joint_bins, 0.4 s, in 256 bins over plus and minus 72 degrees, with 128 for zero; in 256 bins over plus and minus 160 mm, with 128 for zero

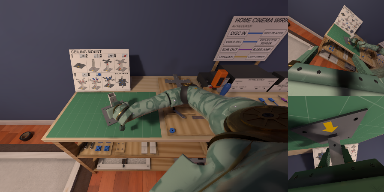R joints 64 41 -84 110 31 -91 116, 572 -189 58, 81 -12 -57, 15 99 0, 34. L joints -31 45 82 140 -91 96 -30, 292 367 317, 67 -56 -49, -46 -83 32, 110. Torso joints 312. Base. Head -40 43. Camera 140 -53 532, 57 -47 -68, -64 -77 0

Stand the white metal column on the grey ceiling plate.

127 127 127 126 125 130 128 54 128 128 128 128 128 128 128 255 128 128 128 128 128 128
